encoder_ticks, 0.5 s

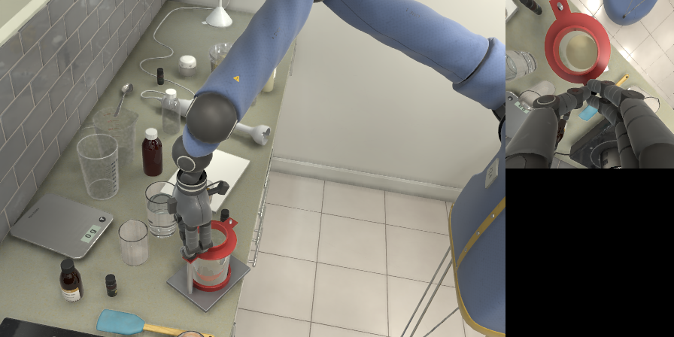R joints 113 6 -114 92 -67 21 47, 760 123 1090, 0 1 -100, -63 78 0, 0, tips 0 -9 176, 15 5 176, -15 5 176. Torso joints 773. Base. Camera 559 893 2022, 8 -75 -66, -98 -18 8
3329,2119,753,3099,1281,2288,2582,0,0,-9,176,15,5,176,-15,5,176,773,0,0,2048

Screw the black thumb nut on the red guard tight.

3276,2136,830,3090,1200,2242,3208,0,0,-3,174,15,4,176,-15,3,176,771,0,0,2048
